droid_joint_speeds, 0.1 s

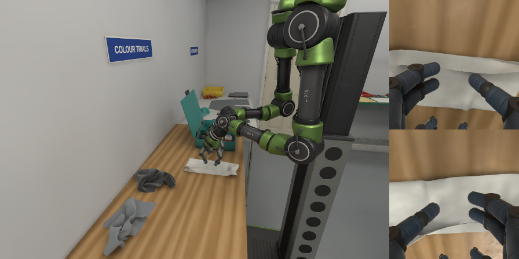R joints -32 -16 110 -21 -59 -142, 388 -63 933, 0 5 -100, -100 0 0, 36, tips 0 -27 146, 12 26 146, -12 26 146. L joints -36 -14 109 -24 -62 -137, 388 40 935, 0 -5 -100, 100 1 0, 36, tips 0 27 145, 12 -26 146, -12 -26 147. Torso joints 799. Base. Camera 276 944 1494, 20 -90 -38, -98 -21 0

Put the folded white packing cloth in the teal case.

[0.00, 0.00, 0.00, 0.00, 0.00, 0.00, 0.72, 0.000, 0.000, 0.000, 0.000, 0.000, 0.000, 0.000, 0.000, 0.000, -0.02, 0.01, -0.01, -0.03, 0.00, 0.00, 0.71, 0.000, 0.000, 0.000, 0.000, 0.000, 0.000, 0.000, 0.000, 0.000, 0.000, 0.000, 0.000, 0.00]
